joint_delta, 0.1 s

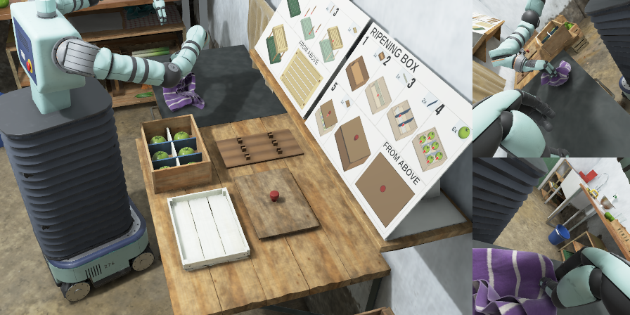R joints 67 23 -46 64 127 -108 -44, 500 -21 85, 0 0 -100, -56 83 0, 0, tips 22 46 98, 13 52 104, 5 27 99. L joints 68 51 -35 62 143 -117 -35, 566 261 199, 0 -1 -100, 11 99 -1, 37, tips 8 -17 104, 17 -73 105, 4 -60 106. Torso joints 250. Base. Camera -303 -1731 1149, 42 65 -63, 84 -54 0

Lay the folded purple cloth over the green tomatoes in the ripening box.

R509446499424460525455500t497519486i504480492m500498499 L500500500500500500500499t500500500i501500500m500500500 B500500500
